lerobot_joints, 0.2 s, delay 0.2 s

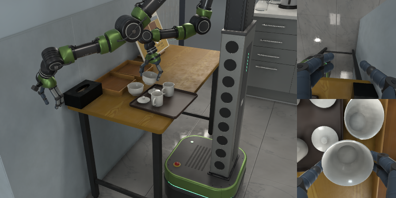R joints -48 9 83 24 -111 48, 344 110 90, 17 5 -98, 98 5 17, 83, tips 0 -49 145, 12 51 147, -12 51 147. L joints 53 44 40 35 -65 117, 520 714 171, -2 -4 -100, 100 -1 -2, 52, tips 0 36 145, 12 -33 146, -12 -33 146. Torso joints 725. Base. Camera -438 1542 826, 43 -77 -48, -88 -47 -3
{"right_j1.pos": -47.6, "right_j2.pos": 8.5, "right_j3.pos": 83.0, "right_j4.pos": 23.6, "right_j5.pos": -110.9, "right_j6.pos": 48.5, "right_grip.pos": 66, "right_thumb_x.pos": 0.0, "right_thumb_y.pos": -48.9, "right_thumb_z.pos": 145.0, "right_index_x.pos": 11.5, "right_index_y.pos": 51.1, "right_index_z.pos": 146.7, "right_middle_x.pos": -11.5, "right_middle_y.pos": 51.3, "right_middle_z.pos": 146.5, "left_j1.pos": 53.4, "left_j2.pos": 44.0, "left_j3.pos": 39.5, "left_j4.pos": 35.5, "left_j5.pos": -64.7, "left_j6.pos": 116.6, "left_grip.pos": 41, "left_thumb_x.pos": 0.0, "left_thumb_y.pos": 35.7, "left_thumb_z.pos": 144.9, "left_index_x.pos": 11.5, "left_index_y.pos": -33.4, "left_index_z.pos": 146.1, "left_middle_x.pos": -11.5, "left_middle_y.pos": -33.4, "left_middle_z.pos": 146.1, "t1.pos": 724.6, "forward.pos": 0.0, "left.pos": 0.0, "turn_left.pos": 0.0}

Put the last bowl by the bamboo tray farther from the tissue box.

{"right_j1.pos": -45.1, "right_j2.pos": 10.0, "right_j3.pos": 78.8, "right_j4.pos": 11.6, "right_j5.pos": -111.3, "right_j6.pos": 24.1, "right_grip.pos": 54, "right_thumb_x.pos": 0.0, "right_thumb_y.pos": -34.4, "right_thumb_z.pos": 144.2, "right_index_x.pos": 11.5, "right_index_y.pos": 38.3, "right_index_z.pos": 146.6, "right_middle_x.pos": -11.5, "right_middle_y.pos": 38.6, "right_middle_z.pos": 146.5, "left_j1.pos": 53.4, "left_j2.pos": 44.0, "left_j3.pos": 39.6, "left_j4.pos": 35.4, "left_j5.pos": -64.7, "left_j6.pos": 116.6, "left_grip.pos": 41, "left_thumb_x.pos": 0.0, "left_thumb_y.pos": 36.0, "left_thumb_z.pos": 144.9, "left_index_x.pos": 11.5, "left_index_y.pos": -33.5, "left_index_z.pos": 146.1, "left_middle_x.pos": -11.5, "left_middle_y.pos": -33.3, "left_middle_z.pos": 146.1, "t1.pos": 724.6, "forward.pos": 0.0, "left.pos": 0.0, "turn_left.pos": 0.0}
